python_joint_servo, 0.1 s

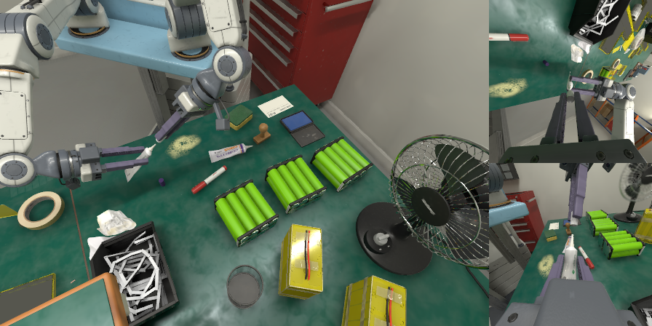R joints -22 75 48 59 96 -118, 670 196 915, -65 65 -38, 75 64 -18, 26. L joints 39 22 124 54 59 167, 633 258 980, 34 -61 -72, 80 -22 56, 14. Torso joints 684. Camera 971 535 1456, -55 -12 -83, -27 96 4
right.servo_j([-0.385, 1.309, 0.830, 1.027, 1.668, -2.053])
right.gripper.move(0.026)
left.servo_j([0.685, 0.384, 2.159, 0.935, 1.022, 2.908])
left.gripper.move(0.014)
torso.move(0.684)

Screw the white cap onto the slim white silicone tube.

right.servo_j([-0.381, 1.320, 0.818, 1.041, 1.680, -2.050])
right.gripper.move(0.020)
left.servo_j([0.680, 0.387, 2.165, 0.950, 1.015, 2.903])
left.gripper.move(0.010)
